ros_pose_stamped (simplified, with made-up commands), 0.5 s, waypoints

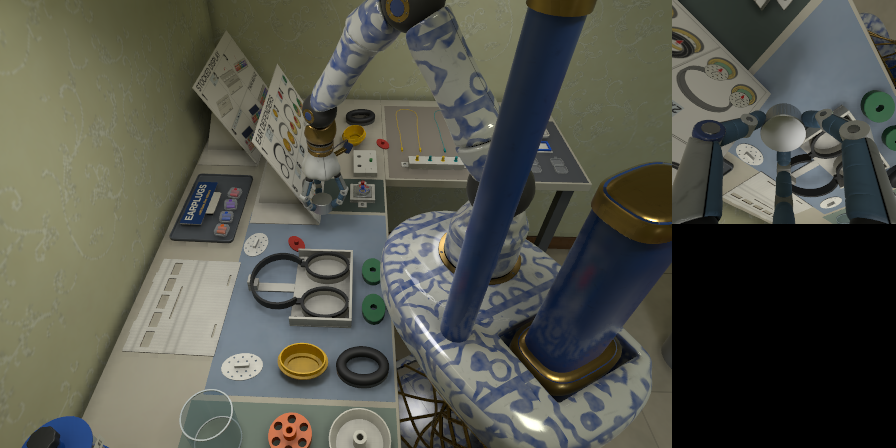R 425 174 113, 0 0 -100, -98 20 0, 46, tips 0 -31 146, 27 15 146, -26 15 146. Base. Camera -355 527 843, 65 -33 -69, -45 -89 0
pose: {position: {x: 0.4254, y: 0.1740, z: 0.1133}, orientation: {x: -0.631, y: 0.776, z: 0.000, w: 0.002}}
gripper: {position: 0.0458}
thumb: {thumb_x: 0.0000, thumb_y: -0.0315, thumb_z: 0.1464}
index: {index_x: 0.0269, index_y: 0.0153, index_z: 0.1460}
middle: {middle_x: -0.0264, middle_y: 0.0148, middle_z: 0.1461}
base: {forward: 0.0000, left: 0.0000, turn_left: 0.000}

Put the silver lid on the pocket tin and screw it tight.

pose: {position: {x: 0.4961, y: 0.0474, z: 0.0914}, orientation: {x: -0.691, y: 0.723, z: -0.004, w: -0.002}}
gripper: {position: 0.0308}
thumb: {thumb_x: 0.0000, thumb_y: -0.0217, thumb_z: 0.1435}
index: {index_x: 0.0150, index_y: 0.0089, index_z: 0.1416}
middle: {middle_x: -0.0152, middle_y: 0.0072, middle_z: 0.1421}
